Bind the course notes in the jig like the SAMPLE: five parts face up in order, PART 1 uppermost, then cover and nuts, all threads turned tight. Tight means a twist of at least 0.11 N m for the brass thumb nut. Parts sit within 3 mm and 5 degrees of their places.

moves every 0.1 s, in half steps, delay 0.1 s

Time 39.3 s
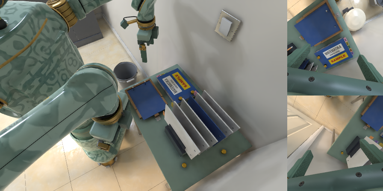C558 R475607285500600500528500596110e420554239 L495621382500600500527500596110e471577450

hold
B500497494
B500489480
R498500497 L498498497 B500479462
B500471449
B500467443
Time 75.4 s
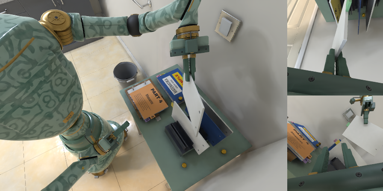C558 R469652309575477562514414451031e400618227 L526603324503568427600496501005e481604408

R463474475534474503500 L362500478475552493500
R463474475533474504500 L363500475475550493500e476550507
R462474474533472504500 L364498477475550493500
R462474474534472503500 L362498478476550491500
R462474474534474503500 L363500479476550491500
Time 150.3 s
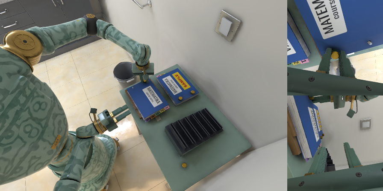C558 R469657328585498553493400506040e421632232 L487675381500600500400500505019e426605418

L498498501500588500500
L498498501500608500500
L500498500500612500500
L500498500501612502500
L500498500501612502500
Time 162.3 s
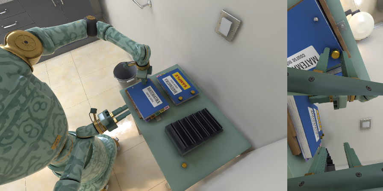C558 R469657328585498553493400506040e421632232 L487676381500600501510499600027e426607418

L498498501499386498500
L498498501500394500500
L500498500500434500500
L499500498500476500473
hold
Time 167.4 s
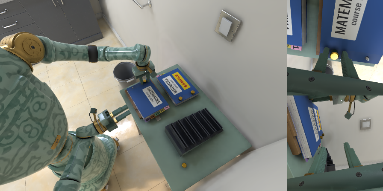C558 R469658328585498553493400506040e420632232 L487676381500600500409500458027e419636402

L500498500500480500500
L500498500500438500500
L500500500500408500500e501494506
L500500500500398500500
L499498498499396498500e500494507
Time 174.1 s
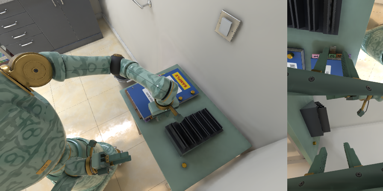C558 R473657276598498521496400508040e394632203 L508660318499600499408499461030e460623368

L526478441499396498500e539480455
L528484433499390498500e536488442
L529494430500388500500e533488437
L529504430500388500508e529490435
L529516430499388498500e523498431
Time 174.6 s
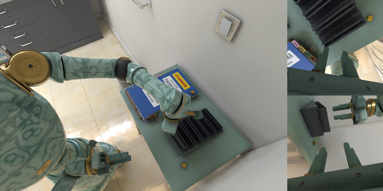C558 R473657276598498521496400508040e394632203 L516656302500600500479500402030e469618355

L531526429501388497500e518504427
L531538429500392500500e512506421
L529548430499400498500e506508418
L527554434499424498500
L523556440499450498500
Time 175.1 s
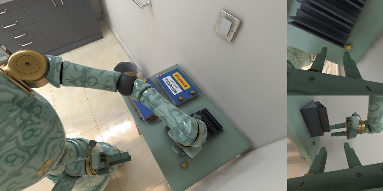C558 R473657276598498521496400508040e394632203 L524664283499600500571501430038e474618334

L520550454499476498500
L513538470
L505522485
L501508495
hold
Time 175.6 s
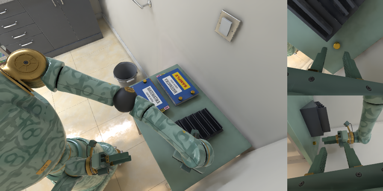C558 R473658276598498521496400508040e394632203 L529675272500600500586500448038e473618319

L498500501500500500500
hold
hold
L500504500
L500512500
L502524499
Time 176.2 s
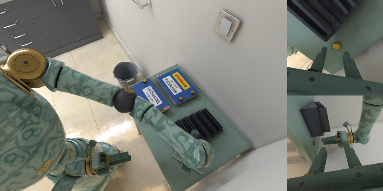C558 R473657276598498521496400508040e394632203 L529676272500600500586500448038e473618318

L502534499
L502540499
L502540499
L500530500
L500518500
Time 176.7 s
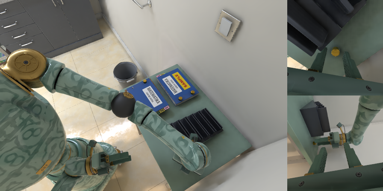C558 R473658276598498521496400508040e394632203 L529686272499600500585501448038e472619314

L500510500
hold
hold
L500498500500500500462
L500496500
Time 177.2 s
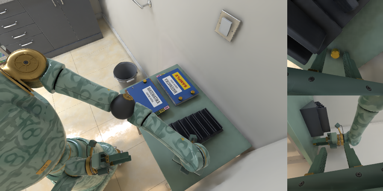C558 R473657276598498521496400508040e394632203 L529688271500600500586500448038e471619313

L498488501
L498466504
L496440505
L493424511
L486418520500498500500
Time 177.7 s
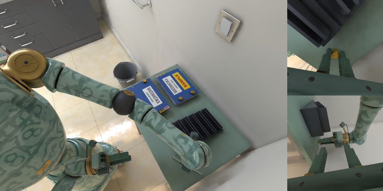C558 R473657276598498521496400508040e394632203 L529679272500600500585500448018e472619316

L478418529500490500500
L473420537501478502500
L468428541501452502500e512478565
L467436542499428503500
L468444544499410503500
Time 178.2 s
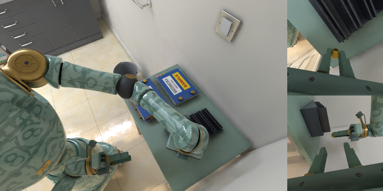C558 R473658276598498521496400508040e394632203 L523658281501600500596499472018e475617333

L469452543499400503500
L468464541499398503500
L467474542499398503500
L468486544499396503500
L468496544498396501500
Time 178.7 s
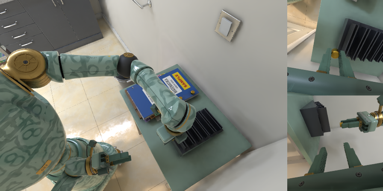C558 R473657276598498521496400508040e394632203 L514648292500600500580500560018e476607351

L468506541498396501500e484484553
L468516541499398503500e481490550
L469526543501398502500
L468536544500398500500
L469548543500398500500
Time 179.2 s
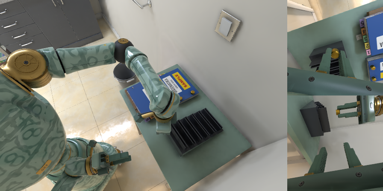C558 R473658276598498521496400508040e394632203 L506652304500600500496500600018e471602366

L470554540498400501500
L474554536498404501500
L478550529500414500500
L484536521500438500500
L489522513500462500500
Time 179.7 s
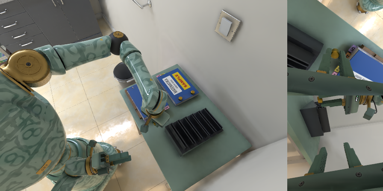C558 R473657276598498521496400508040e394632203 L499666313500600500422500562018e465601376

L494510506500482500500
L498502501
hold
hold
B500500501
B497501509
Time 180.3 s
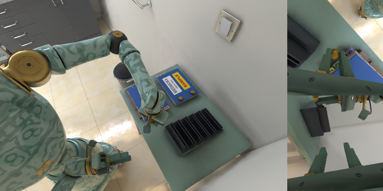C558 R473657276598498521496400508040e394632203 L498669315500600500415500552018e464601377

B492504525
B487506542
L499498505499498498500 B483508555
B480509563
B479509566
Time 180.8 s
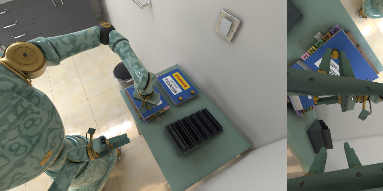C558 R470658298594498535495400508040e401632212 L489669339500600500408500539018e450601393

B480509563
B482508556
B486506544
B491504528
hold
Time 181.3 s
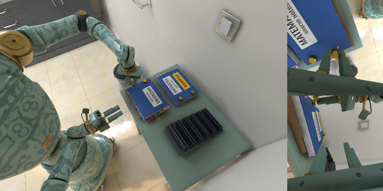C558 R459657329585498553493400507040e410632232 L470668374500600500402501519018e418601420

hold
hold
hold
hold
L497506495
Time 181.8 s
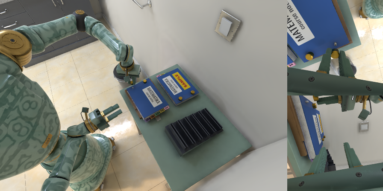C558 R459657330584498553493400506040e410632234 L469668374500600500402500519018e415601421

L498514489
L499516487
L498516489
L499514494
L499512498
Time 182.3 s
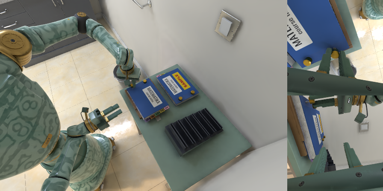C558 R459657330584498553493400506040e410632234 L469672372500600500402500519018e416603420

L500510500
L498512501
hold
L498504501
hold
hold
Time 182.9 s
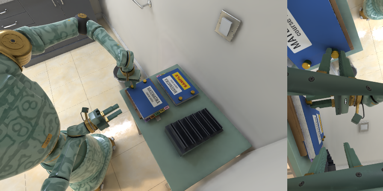C558 R459657330584498553493400506040e410632234 L469674372500600500402500519018e416604420

L498504501500548500500
L498504501500596500500
L498504501501612502500
L500504500501614502500
L500504500500614500500
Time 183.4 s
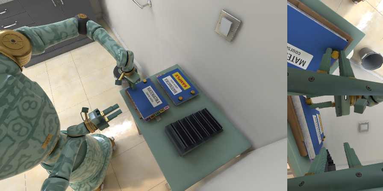C558 R459657330584498553493400506040e410632234 L469674372500600500434500575018e416605420

L500504500500614500500
L500504500500616500500
L500504500500616500500
L502504499500616500500
L502504499502616499500
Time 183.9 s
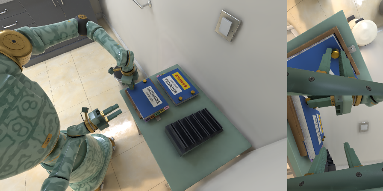C558 R458657330584498553493400506040e410632234 L469675372500600499534501594018e416606420

L501504497502614499500
L501504497500614500500
L501504497501616502500
L501504497500616500500
L500504496500616500500
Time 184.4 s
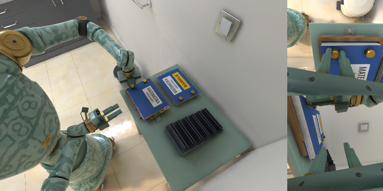C558 R458657330584498553493400506040e410632234 L469675372500600500599500516018e416607419

L500504496500614500500
L500504496500614500500
L498504497500616500500
L498504497498616501500
L498504497499616503500
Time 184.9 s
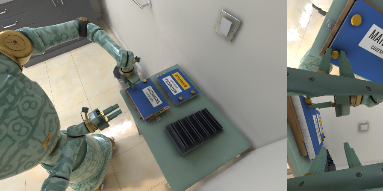C558 R459657330584498553493400506040e410632234 L469675372500600501562500421018e415608419

L498504497501616502500
L496504498500614500500
L496504498500616500500
L496504498501616502500
L496504498499616503500
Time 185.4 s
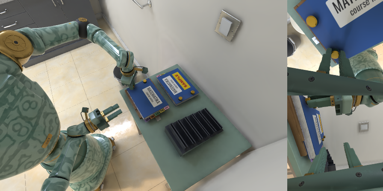C558 R459657330584498553493400506040e410632234 L469675372501600501460501408018e415609419

L496504498499606503500
L497504499500568500500
hold
hold
hold
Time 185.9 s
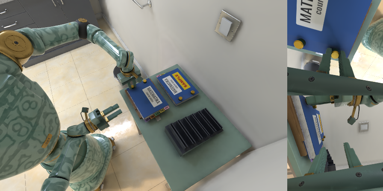C558 R459657330584498553493400506040e410632234 L469675372501600500414501448018e414610419

L497504499499500503510
L497504499501500502509
L497504499500502500500
hold
L499498498500474500500
L499498498500430500500
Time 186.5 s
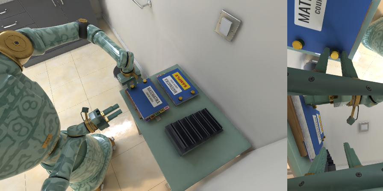C558 R459657330584498553493400506040e410632234 L469675372500600500414500449027e414610419

L500498500500400500500
L500498500499388498500
L500498500499386498500
L500498500500388500500
L500500500500388500500
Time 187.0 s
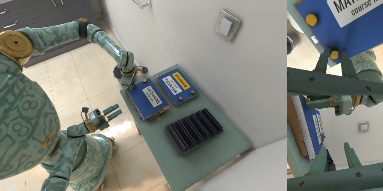C558 R459657330584498553493400506040e410632234 L469675372500600500484500401027e415609419

L500500500500388500500
L500498500500388500500
L500498500500386500500
L498500501500386500500
L500498500500388500500
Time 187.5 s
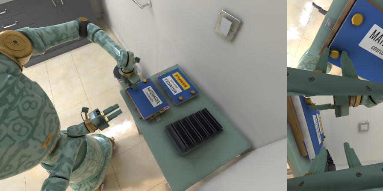C558 R459657330584498553493400506040e410632234 L469675372500600500578500438027e415608419

L500498500500388500500
L500498500500388500500
L498500501500388500500
L498500501500388500500
L500498500500388500500
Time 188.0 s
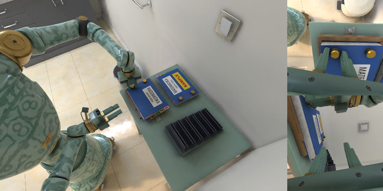C558 R459657330584498553493400506040e410632234 L469675372500600500593500538027e416607419

L500498500500388500500
L497498499500388500500
L497498499499386498500
L500500500499386498500
L500500500500388500500
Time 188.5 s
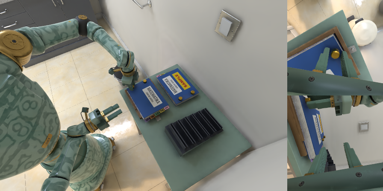C558 R459657330584498553493400506040e410632234 L469675372500600500513500599027e416606420

L498498501500388500500
L498498501500388500500
L497498499500388500500
L499500498500388500500
L499500498499414498500
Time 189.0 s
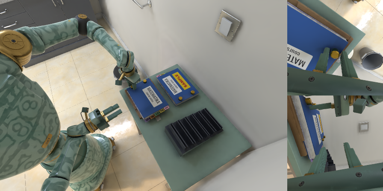C558 R459657330584498553493400506040e410632234 L469675372500600500420500560027e416605420

L500498500499458498500
L498498501500488500473
hold
hold
L499500498500502500500
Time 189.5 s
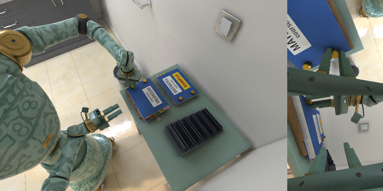C558 R459658330584498553493400506040e410632234 L469675372500600500403500523018e416604420

L499500498500526500500
L499500498500570500500
L499500498500602500500
L499500498500612500500
L499500498501614502500
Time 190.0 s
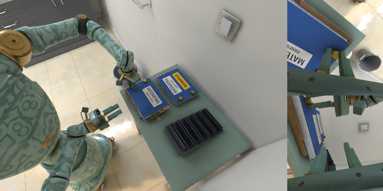C558 R459657330584498553493400506040e410632234 L469675372500600500430501571018e416605420

L499500498501612502500
L499500498500612500500
L501500497500612500500
L501500497500614500500
L501500497500614500500
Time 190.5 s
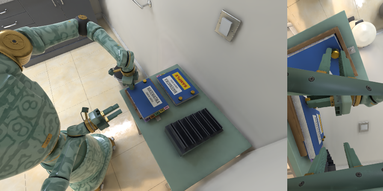C558 R459657330584498553493400506040e410632234 L469675372500600500528500596018e416606420

L501500497500612500500
L501500497500612500500
L501500497500612500500
L501500497500612500500
L501500497500612500500
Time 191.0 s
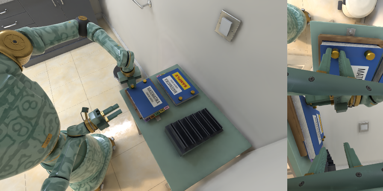C558 R459657330584498553493400506040e410632234 L469675372500600500597500523018e415607419

L499500498502612499500
L499500498502612499500
L498500497501614502500
L498500497501614502500
L498500497500612500500
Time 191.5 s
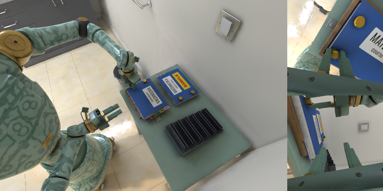C558 R459658330584498553493400506040e410632234 L469675372500600501568500426018e415608419

L498500497500612500500
L498500497501614502500
L498498497501614502500
L496498498498612501500
L496500498498612501500
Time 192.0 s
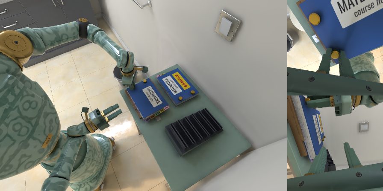C558 R459658330584498553493400506040e410632234 L469675372500600501469501405018e415609419

L497500499500612500500
L497500499501588502500
L497498499501542502500
L497498499500512500500
hold
